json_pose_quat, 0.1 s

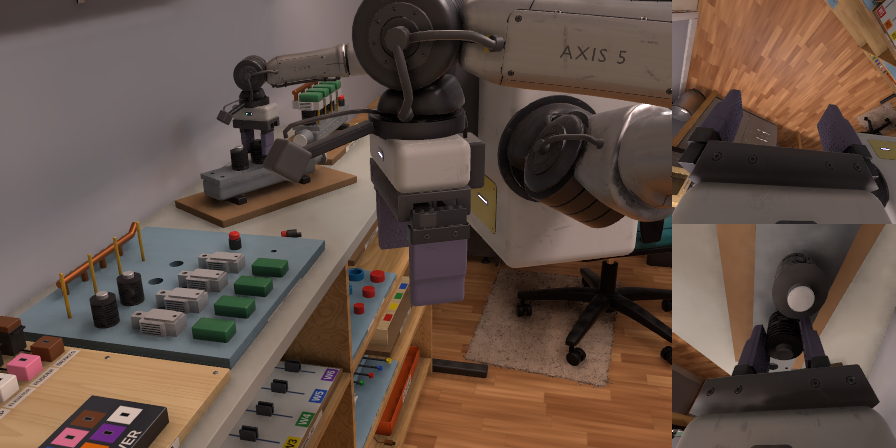R 357 -716 1022, 0 0 -100, 83 -56 0, 39. L 283 440 1239, 0 0 -100, 0 -100 0, 94. Base. Camera 417 944 1476, -13 -92 -37, -99 16 -5
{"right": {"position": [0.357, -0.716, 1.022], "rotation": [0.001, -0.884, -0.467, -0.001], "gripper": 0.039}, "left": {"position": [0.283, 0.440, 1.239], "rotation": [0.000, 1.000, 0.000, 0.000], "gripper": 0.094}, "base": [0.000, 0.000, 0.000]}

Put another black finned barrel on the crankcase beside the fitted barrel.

{"right": {"position": [0.357, -0.716, 1.017], "gripper": 0.029}}
